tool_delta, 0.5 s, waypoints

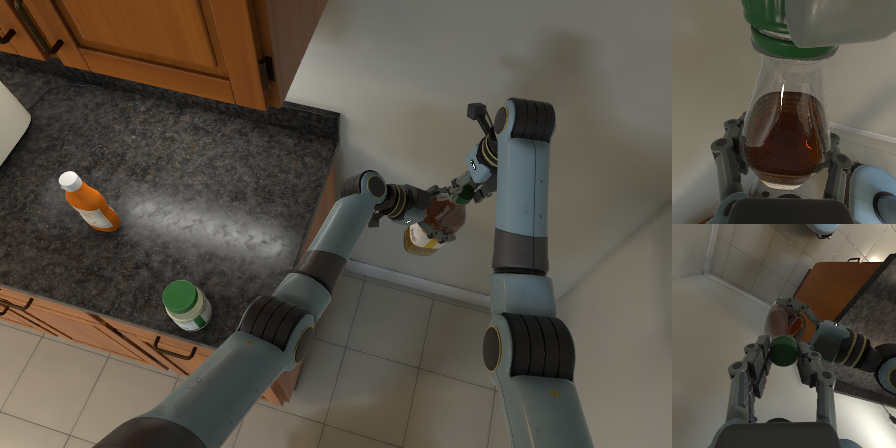R 236 795 487, -15 98 10, -95 -11 -28, 35. L 235 923 502, 81 59 7, 1 11 -99, 74. Camera 2039, 0 88 47, 100 0 0

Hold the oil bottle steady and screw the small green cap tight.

R501500502500500502522 L501499498502500500494
